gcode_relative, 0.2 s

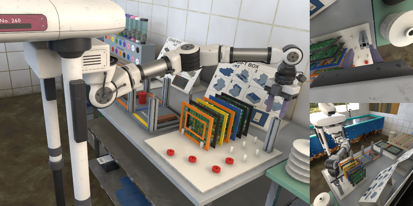R 838 -299 984, -1 0 -100, -1 -100 0, 47. Base. Camera -85 -803 1405, 53 75 -41, 83 -55 6

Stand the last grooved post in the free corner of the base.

G91 G1 X1.7 Y-9.8 Z-0.9
